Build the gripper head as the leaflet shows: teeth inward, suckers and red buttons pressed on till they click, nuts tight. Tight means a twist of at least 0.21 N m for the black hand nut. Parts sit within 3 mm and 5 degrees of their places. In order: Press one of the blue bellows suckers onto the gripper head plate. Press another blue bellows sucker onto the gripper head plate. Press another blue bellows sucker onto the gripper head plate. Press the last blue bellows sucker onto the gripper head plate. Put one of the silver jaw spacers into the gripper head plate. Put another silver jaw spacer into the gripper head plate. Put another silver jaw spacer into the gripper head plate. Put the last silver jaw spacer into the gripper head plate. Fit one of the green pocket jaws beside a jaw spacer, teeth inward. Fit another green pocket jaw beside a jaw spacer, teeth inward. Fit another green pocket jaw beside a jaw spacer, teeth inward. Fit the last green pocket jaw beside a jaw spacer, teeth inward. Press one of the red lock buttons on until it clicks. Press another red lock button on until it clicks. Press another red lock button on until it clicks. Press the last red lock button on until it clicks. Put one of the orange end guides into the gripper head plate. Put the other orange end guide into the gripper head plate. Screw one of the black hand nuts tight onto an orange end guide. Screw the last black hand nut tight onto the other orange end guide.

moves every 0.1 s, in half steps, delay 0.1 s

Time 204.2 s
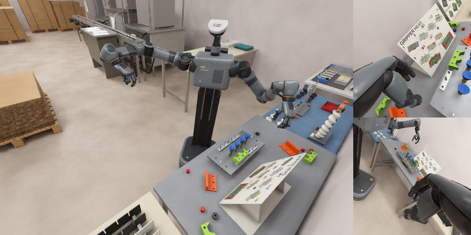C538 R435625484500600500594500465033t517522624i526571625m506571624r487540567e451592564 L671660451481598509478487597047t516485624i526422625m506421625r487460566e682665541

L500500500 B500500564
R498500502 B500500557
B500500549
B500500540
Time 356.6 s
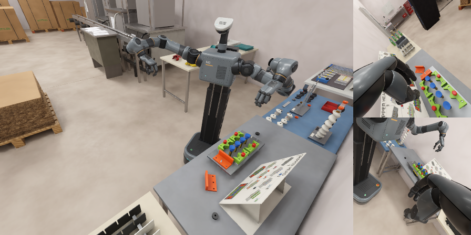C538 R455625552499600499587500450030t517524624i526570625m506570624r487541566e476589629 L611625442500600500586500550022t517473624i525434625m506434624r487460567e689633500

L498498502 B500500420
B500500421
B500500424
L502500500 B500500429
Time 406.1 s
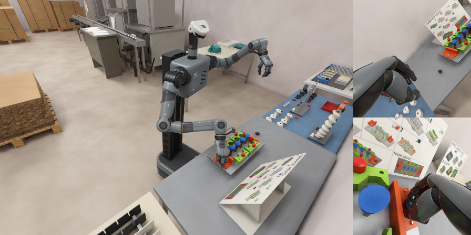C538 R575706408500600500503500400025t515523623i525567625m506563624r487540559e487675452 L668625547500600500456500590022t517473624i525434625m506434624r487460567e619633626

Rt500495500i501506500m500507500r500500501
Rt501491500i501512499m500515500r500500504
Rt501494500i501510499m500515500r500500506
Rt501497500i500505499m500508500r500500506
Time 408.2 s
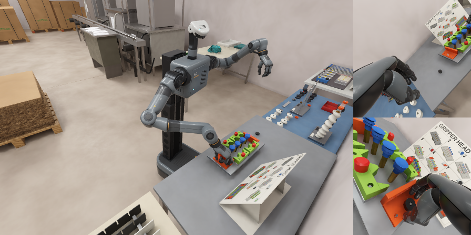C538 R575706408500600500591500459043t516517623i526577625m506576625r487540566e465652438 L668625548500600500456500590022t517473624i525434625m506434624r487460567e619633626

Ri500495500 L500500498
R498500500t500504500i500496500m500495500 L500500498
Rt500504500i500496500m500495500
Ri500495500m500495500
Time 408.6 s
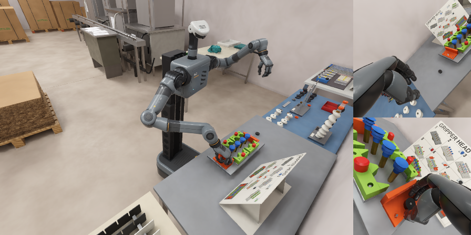C538 R575706408500600500591500458033t516522624i526572625m506570625r487540566e465652438 L668625547500600500456500590022t517473624i525434625m506434624r487460567e619633626

Rt500501500m500495500
Rt500499500i500496500m500495500
Ri500495500m500495500
Rm500498500
R500500500500506500500i500495500m500501500
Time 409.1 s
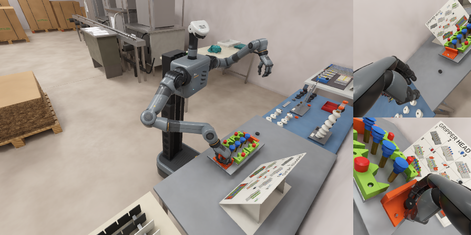C538 R575706408500600500591500458027t516521624i525565625m506564625r487540566e465652438 L668625547500600500456500590022t517473624i525434625m506434624r487460567e619633626

R498502500502530500500t501508499i500498499m500497499
R498502500502558500500t502519496i499493498m500491497r500500498
R498502500500572502500t502525493i499490496m500488495r500500497
R498502500500576502500t502526492i499487496m500487494
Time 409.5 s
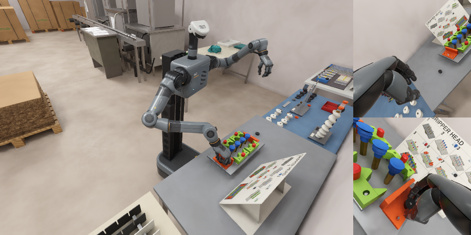C538 R575706408500600501575500434023t517524623i525565625m506564625r487540565e469661444 L668625547500600500456500590022t517473624i525434625m506434624r487460567e619633626

R498502500500576502500t503528491i499486495m500486494r500500497
R498502500500574502500t503529490i499485495m500485493r500500497
R498502500500574502500
R498502500500570502500r500500497
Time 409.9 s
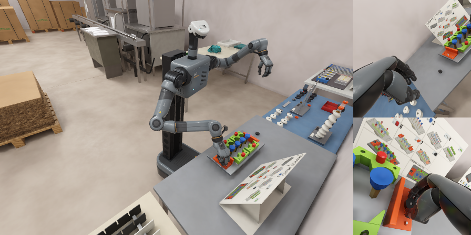C538 R575706408500600501529501404022t516525623i525564624m506563624r487540562e481672450 L668625547500600500456500590022t517473624i525434625m506434624r487460567e619633626

R498500500500544500500
hold
R498500500500502502500t504528490r500501498
hold
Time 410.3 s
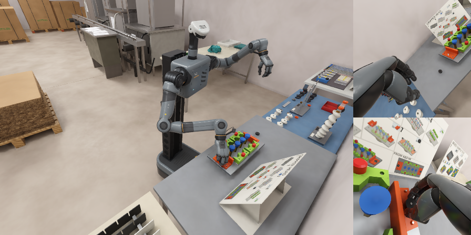C538 R575706408501600501502501400022t516525623i525564624m506563624r487540559e487675452 L668626547500600500456500590022t517473624i525434625m506434624r487460567e619633626

hold
Rt503522494i499489497m500489496
Rt501508499i500496499m500496499
Rt500499500i500501500m500501500r500500501
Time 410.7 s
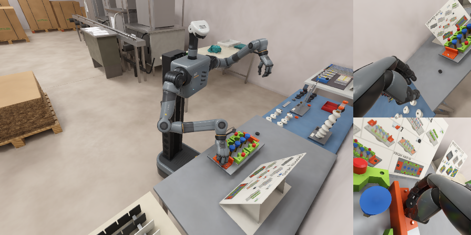C538 R575706408500600500502500400023t516525623i525565624m506564625r487541558e487675452 L668626547500600500456500590022t517473624i525434625m506434624r487460567e619633626

Rt500499500i500501500
Rt500499500i500502500m500502500
Rt500498500i500502500m500502500
Rt500495500i501505500m500507500r500499501
R500500502t500491500i501511500m500511500r500499504
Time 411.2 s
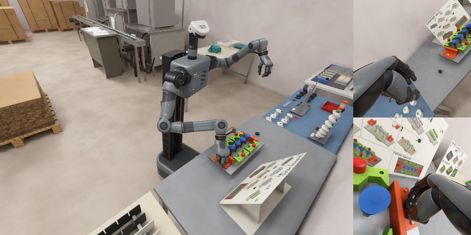C538 R575706408500600501502501400029t516522624i525568625m506566625r487541559e487675452 L668625547500600500456500590022t517473624i525434625m506434624r487460567e619633626

Rt501494500i501509500r500499506e496494496
Rt501498500r500500506
Ri500501500 L500500502
Rr500500502
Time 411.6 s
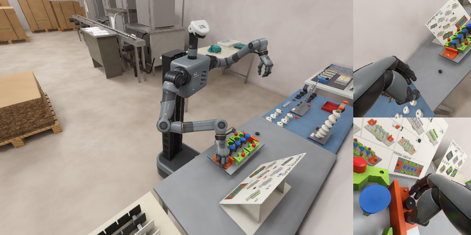C538 R575706408500600500502500400045t517516624i526577625m506577625r487540565e487674452 L668625547500600500456500590022t517473624i525434625m506434624r487460567e619633626

hold
Rr500500501
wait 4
R500500498
hold
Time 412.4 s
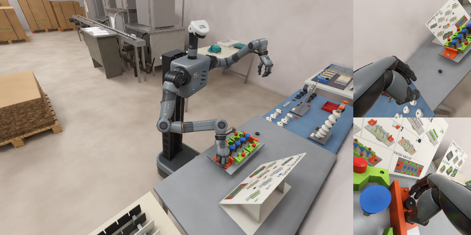C538 R575706408500600501502501400044t517516624i526577625m506577625r487540567e487674452 L668625547500600500456500590022t517473624i525434625m506434624r487460567e619633626

R498500498 L500500498
hold
hold
R500500500500458498500
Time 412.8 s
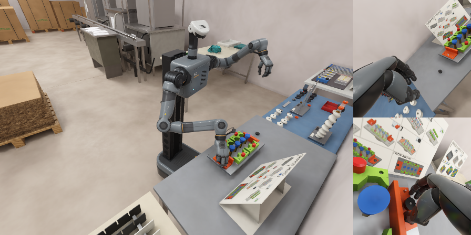C538 R575706408500600501502501400044t517516624i526577625m506577625r487540567e487674452 L668625547500600500456500590022t517473624i525434625m506434624r487460567e619633626

R502498500500416498500
R500498500498400500500e413440464
R502498502500400498500
R502500500500400498500 L500500500
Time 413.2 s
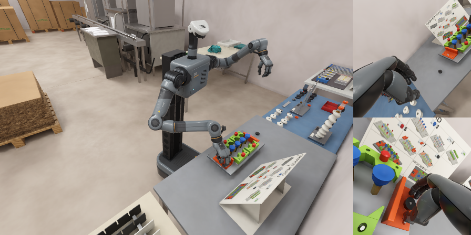C538 R575706408499600500570501429044t517516624i526577625m506577625r487540567e471663445 L668625547500600500456500590022t517473624i525434625m506434624r487460567e619633626

R504498500500406498500
R502496500500440498500
hold
Rm500501500
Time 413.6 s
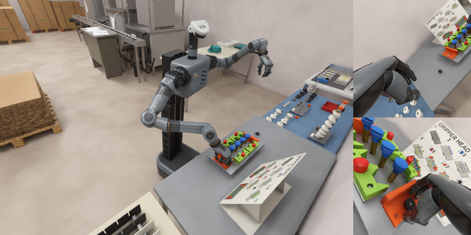C538 R575706408500600500591500459044t517516624i526577625m506576625r487540567e465652438 L668625547500600500456500590022t517473624i525434625m506434624r487460567e619633626

hold
Rt500503500i500497500m500497500
R498500498t500505500i500495500m500495500 L500500498
Rt500505500
Rt500505500i500495500m500495500
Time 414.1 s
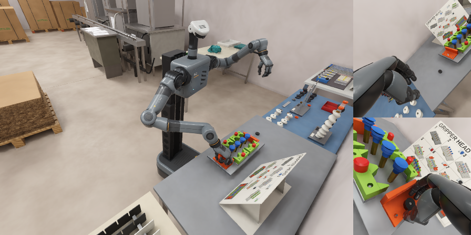C538 R575706408500600500591500458036t517520624i526573625m506572624r487540567e465652438 L668626547500600500456500590022t517473624i525434625m506434624r487460567e619633626

Rt500504500i500495500m500495500
Rt500504500i500495500m500495500
Rt500499500i500495500m500495500
Ri500495500m500495500
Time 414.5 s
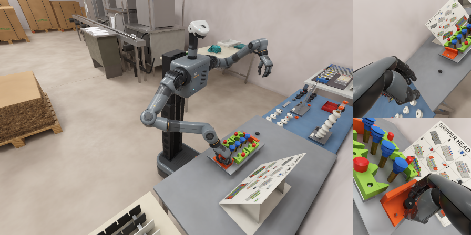C538 R575706408500600500591500458028t517523624i525567625m506567625r487540567e465652438 L668625547500600500456500590022t517473624i525434625m506434624r487460567e619633626

Ri500495500m500495500
Ri500500499m500495500
R500500500500504500500i500501500m500495500
R498502500500530500500t500508499i500496499m500498499
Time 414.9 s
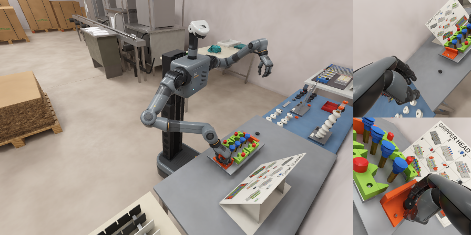C538 R575706408500600500589500455027t517521624i525566625m506562625r487540567e465652438 L668625547500600500456500590022t517473624i525434625m506434624r487460567e619633626

R496502500500560500500t501519496i499490498m500493497r500500497
R498502502500574500500t502526493i499486496m500490494
R500502502500576502500t503527492i499485496m500487494r500500497
R500500502500576502500t504528490i499484494m500486493r500500497e551552527
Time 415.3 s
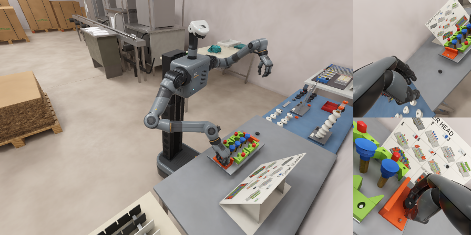C538 R575706408500600500560500420022t515524623i525564625m506562624r487540564e471664446 L668625547500600500456500590022t517473624i525434625m506434624r487460567e619633626

R500500502500576500500t505530490i499483494r500500497
R500502502500576500500r500500497
R500500502500570502500t507529490r500500497 L500500502
R502500502500544502500
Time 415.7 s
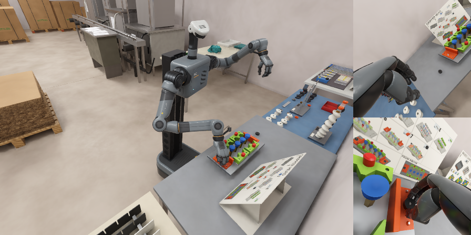C538 R574706408501600500510500401021t514525623i525564625m506561624r487540560e484673451 L668625547500600500456500590022t517473624i525434625m506434624r487460567e619633626

Rr500501497
R502500502500504500500
hold
Rt509529490r500501499
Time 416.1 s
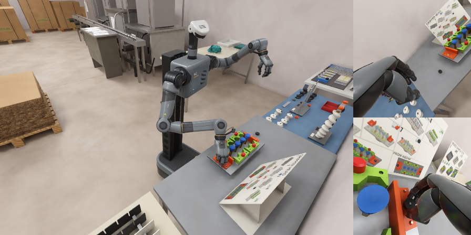C538 R574706408500600500503500400021t513525623i525564625m506561624r487541557e486674452 L668625547500600500456500590022t517473624i525434625m506434624r487460567e619633626

Rt507522494i499487496m500490496 L502500502
Rt502508499i500496499m500496499
Rt500499500i500501500m500501500r500499501
Rt500499500i500501500
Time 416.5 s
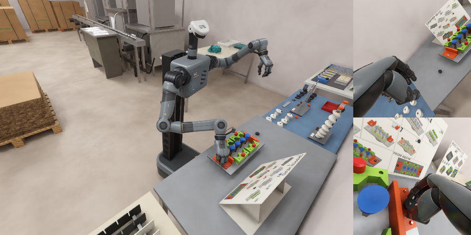C538 R575705408500600500503500400024t513524623i525565625m506562625r487542557e487674452 L668625547500600500456500590022t517473624i525434625m506434624r487460567e619633626

Rt500499500i500502500m500501500
Rt501498500i500502500m500502500
Rt501495500i501506500m500507500r500500501
Rt503490500i501511500m500515499r500499505
R498500500t503494500i501509500r500499506 L500500498
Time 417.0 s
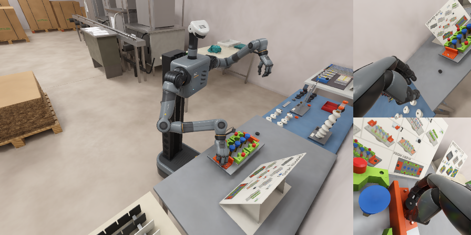C538 R575706408500600500503500400033t514520623i526570625m506568625r487541558e487674452 L668625547500600500456500590022t517473624i525434625m506434624r487460567e619633626

Rt502498500m500507500r500499506
Rt501501500r500500504
Rr500500503
Rm500499500
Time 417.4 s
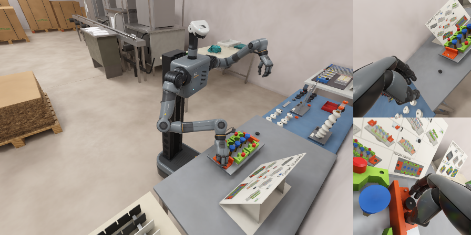C538 R575706408500600500502500400045t516516623i526577625m506577624r487540566e487674452 L668625547500600500456500590022t517473624i525434625m506434624r487460567e619633626

hold
hold
R500500498500470500500e468482485
R502500498500438500500
R498500500500424500500
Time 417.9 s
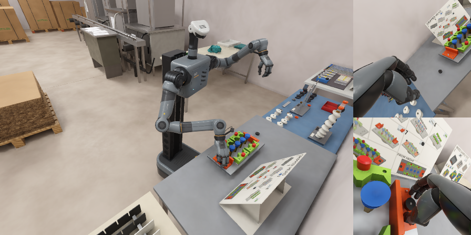C538 R575706408500600500524500403045t516516623i526577625m506577624r487540566e481671450 L669626547500600500456500590022t517473624i525434625m506434624r487460567e619633626

R498498500500424498500
R502500500500424498500 L500500502
R504500500500430500500
R502498500500456500500
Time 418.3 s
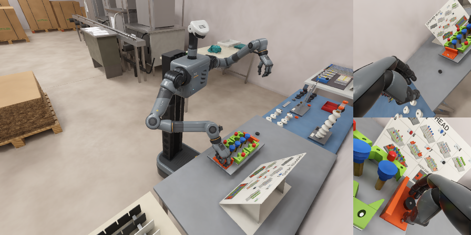C538 R575706408500600500571500430045t516516623i526577625m506577624r487540566e469661444 L668625547500600500456500590022t517473624i525434625m506434624r487460567e619633626

R500498500
hold
hold
Rt501503500i500497500m500497500
R498500498t501505500i499495500m500495500 L500500498
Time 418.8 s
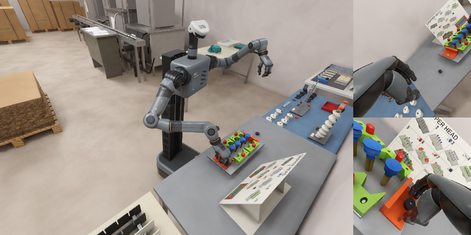C538 R575706408500600500576500435044t516516623i526577625m506577624r487540566e468660443 L668625547500600500456500590022t517473624i525434625m506434624r487460567e619633626

Ri499495500
Rt500504500i499495500m500495500
Rt500504500i499494500m500495500
Ri499494500m500495500
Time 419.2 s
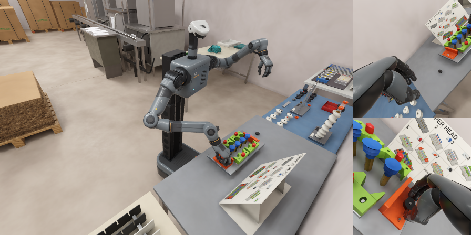C538 R575706408500600500576500435032t517521623i526570625m506570624r487540566e468659443 L668625547500600500456500590022t517473624i525434625m506434624r487460567e619633626

Rt500504500i499494500m500495500
Rt500499500i499494500m500495500
R500500500500504500500i500499500m500495500
R500500500500530500500m500495500e514520510
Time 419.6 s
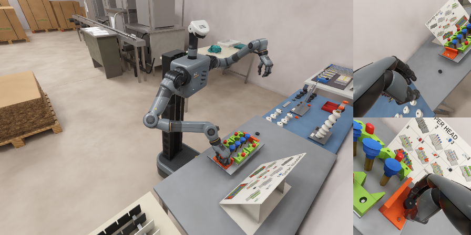C538 R575706408500600500575500434027t517521624i525566625m506564625r487540566e468660443 L668625547500600500456500590022t517473624i525434625m506434624r487460567e619633626

R498502502500560500500m500495500
R498502502500572500500t501512498i499491498m500496498r500500499
R498502502500574500500t502524494i499485496m500492496r500500497
R500500502500576502500t503531489i498481493m500488493
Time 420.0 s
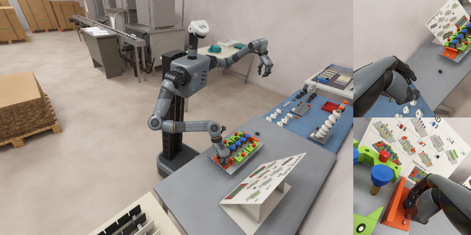C538 R575706408501600500536500407022t516524623i525564625m506561624r487540565e477669449 L668625547500600500456500590022t517473624i525434625m506434624r487460567e619633626

R500500502500572502500t504530490i499483494r500500497e568534518
R500500502500546502500t507530490i498481494m500487494r500500497
Rt510530490m500486494r500500497
Ri499483494r500500497
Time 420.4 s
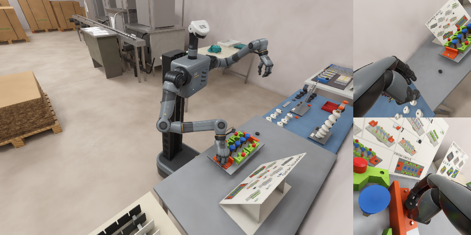C538 R575706408500600500503500400020t511526623i525563625m506561624r487540561e486674451 L668626547500600500456500590022t517473624i525434625m506434624r487460567e619633626

Rt512530490r500500497
Rt509523494i499487496m500489496
Rt503508499i500495499m500496499r500500501
Rt499500500i500501500m500501500
Rt499499500i500501500m500501500
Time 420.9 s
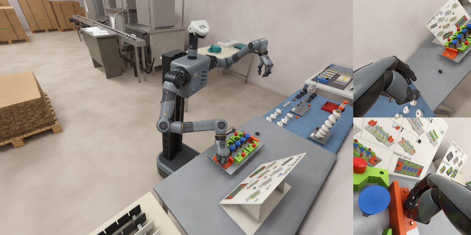C538 R575706408500600500503500400022t511524623i525564626m506562625r487540560e486674451 L668625547500600500456500590022t517473624i525434625m506434624r487460567e619633626

Rt500499500i500502500m500502500
Rt500498500i500502500m500502500
Rt501495499i501506499m500506499r500500501
Rt503491500i501513499m500513500r500500504
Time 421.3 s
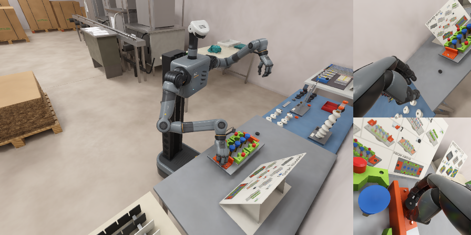C538 R575706408500600500503500400028t511522623i525567625m506565624r487540561e487674451 L668625547500600500456500590022t517473624i525434625m506434624r487460567e619633626

Rt505493500i501511499r500500505
Rt504497501i501506500
Rt503500501
Rr500500501
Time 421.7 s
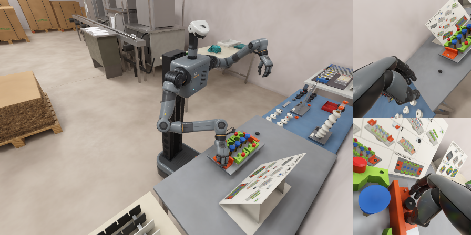C538 R575706408500600500503500400045t516516624i526577625m506577625r487540566e487674451 L668625547500600500456500590022t517473624i525434625m506434624r487460567e619633626

Rr500500501
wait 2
R502500498500458498500
R502500498500418498500
R498498500500402500500e413440466
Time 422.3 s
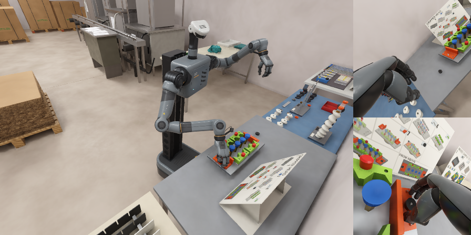C538 R575706407499600500531500405045t516516624i526578625m506577625r487540566e479670449 L669626547500600500456500590022t517473624i525434625m506434624r487460567e619633626

R502498504500398498500
R514498510500396498500i500498500 L504502502
R512496504498404500500 L510504508
R506496502500440498500
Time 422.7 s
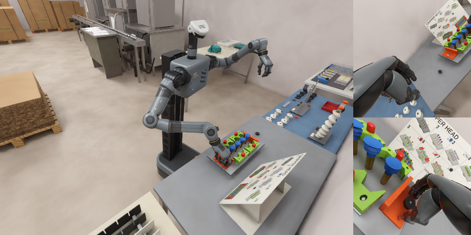C538 R576706408499600500587501450044t516516624i526577625m506576624r487540566e467655440 L669625548500600500456500590022t517473624i525434625m506434624r487460567e619633626

L498500498
R496500500502496498500
R496500500 L500500498
L502500500
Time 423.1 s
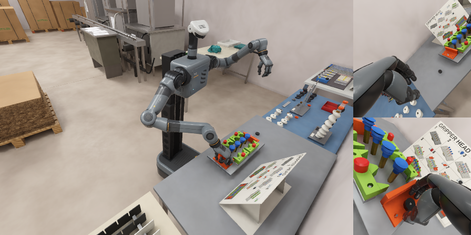C538 R575706408500600500591500459044t516516624i526577625m506577624r487540566e465652438 L668625547500600500456500590022t517473624i525434625m506434624r487460567e619633626

Rt500503500i500496500m500498500
R500500498t500506500i499494500m500495500
hold
Rt500505500i499494500m500495500
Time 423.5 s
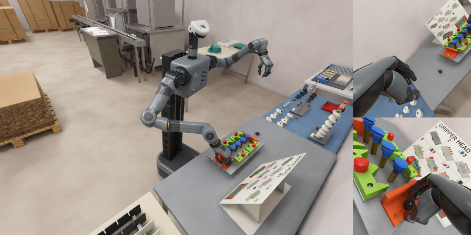C538 R575706408500600500591500458035t516521624i526572625m506573625r487540566e465652438 L668625547500600500456500590022t517473624i525434625m506434624r487460567e619633626

Rt500505500i499494500m500495500
Rt500505500i499494500m500495500
Rt500502500i499494500m500495500
Rt501500499i500498499m500495500
